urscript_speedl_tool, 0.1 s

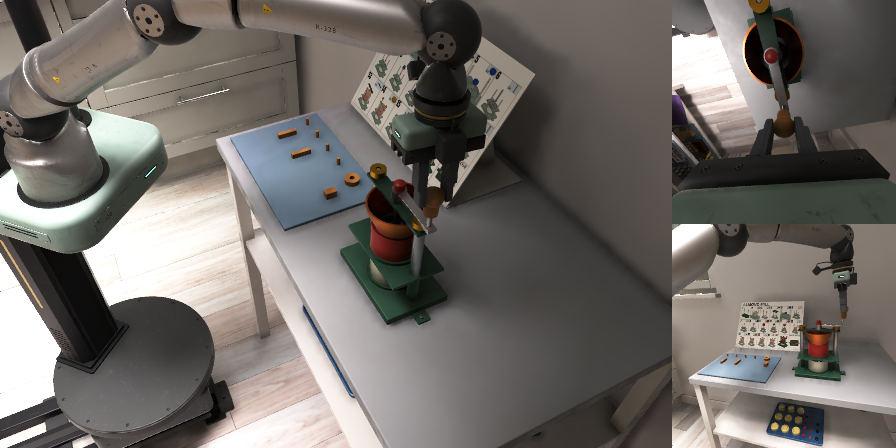R 128 535 591, 3 99 -10, 95 1 31, 28. Camera 806, -1 71 71, 100 1 0

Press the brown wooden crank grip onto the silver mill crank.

speedl(in_tool([0.003, -0.002, 0.005, 0.00, 0.00, 0.00]), a=5)
rq_move(252)
